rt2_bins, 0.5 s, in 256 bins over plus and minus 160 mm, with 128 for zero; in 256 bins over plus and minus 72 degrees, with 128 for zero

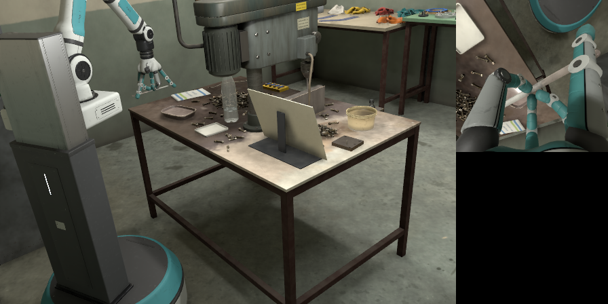R 485 0 198, 0 0 -100, 34 94 0, 12, tips 0 -13 132, 101 -33 139, 8 12 132, -9 12 133, -97 -32 142. Base. Camera -980 -1210 728, 78 45 -42, 46 -88 -9

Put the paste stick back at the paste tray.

0 128 129 128 128 128 128 255 128 128 128 128 128 128 128 128 128 128 128 128 128 128 128 181 233 103
